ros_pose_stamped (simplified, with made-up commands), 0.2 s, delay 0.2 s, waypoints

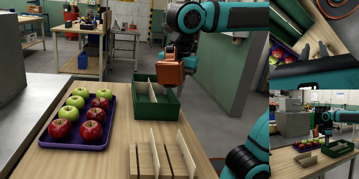R 457 90 995, 0 -1 -100, -89 46 0, 32. Camera 591 675 1238, -2 -92 -39, -100 -1 8
pose: {position: {x: 0.4567, y: 0.0905, z: 0.9951}, orientation: {x: 0.518, y: -0.855, z: 0.003, w: 0.001}}
gripper: {position: 0.0319}

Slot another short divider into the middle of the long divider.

pose: {position: {x: 0.4456, y: 0.1904, z: 0.9851}, orientation: {x: 0.661, y: -0.751, z: -0.002, w: -0.001}}
